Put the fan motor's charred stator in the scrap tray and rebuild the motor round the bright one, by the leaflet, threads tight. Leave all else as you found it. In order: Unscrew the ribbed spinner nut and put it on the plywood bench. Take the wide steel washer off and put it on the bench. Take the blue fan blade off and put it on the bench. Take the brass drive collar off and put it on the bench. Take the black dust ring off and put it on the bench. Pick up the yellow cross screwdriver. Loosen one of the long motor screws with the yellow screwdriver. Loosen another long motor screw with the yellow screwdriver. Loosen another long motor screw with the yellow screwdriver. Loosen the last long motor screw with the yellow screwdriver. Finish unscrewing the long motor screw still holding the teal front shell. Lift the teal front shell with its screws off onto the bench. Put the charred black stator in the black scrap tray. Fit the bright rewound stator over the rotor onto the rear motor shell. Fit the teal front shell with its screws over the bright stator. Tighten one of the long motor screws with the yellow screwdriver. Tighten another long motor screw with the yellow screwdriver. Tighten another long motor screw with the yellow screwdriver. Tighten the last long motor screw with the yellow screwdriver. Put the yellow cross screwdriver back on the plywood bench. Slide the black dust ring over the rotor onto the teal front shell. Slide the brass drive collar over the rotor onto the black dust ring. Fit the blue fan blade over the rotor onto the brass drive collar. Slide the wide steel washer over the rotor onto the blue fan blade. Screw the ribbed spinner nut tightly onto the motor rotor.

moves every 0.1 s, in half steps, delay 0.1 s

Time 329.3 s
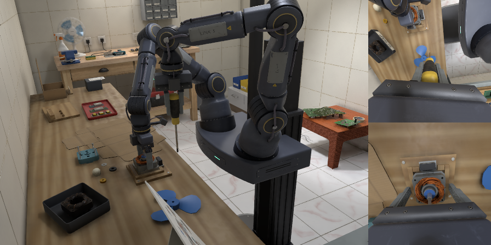C522 R454648514500600500544500410100e464537572 L487586480500600500599500516029e564516467

R502468499
R501442502e515482527
R501420504e522474536
R495408505
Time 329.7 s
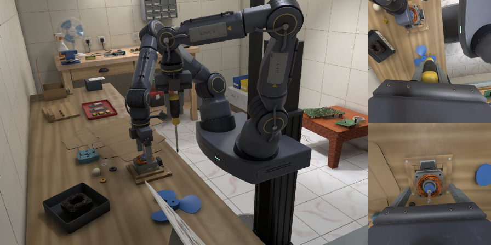C522 R454637514500600500544500410100e468533577 L487586480500600500599500516029e564516467

R486414508500500500506
R458446521
R430476535
R415498545500502500500
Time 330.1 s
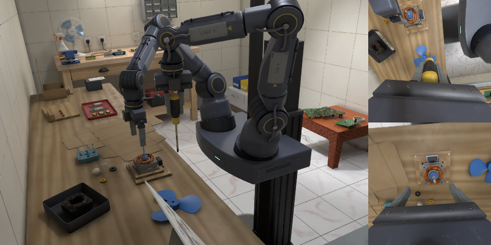C522 R445624518500600500544500410106e470530583 L487586480500600500599500516029e564516467

R409506548
R409518546
R411526546500502500500
R415532545
